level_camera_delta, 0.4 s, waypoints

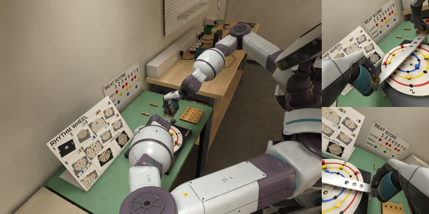R 34 780 996, 0 100 -1, -73 0 68, 11, tips 21 44 152, 33 72 153, 9 79 154. L -105 789 731, -1 100 0, 73 1 -69, 16, tips 19 -41 152, 34 -79 155, 8 -75 154. Base. Camera 923, -2 60 80, 100 4 0

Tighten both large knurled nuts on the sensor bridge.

R500504500502584499498t501500501i500501501m500496500 L502500502500501499485t501475491i498520493m500511495 B500500500
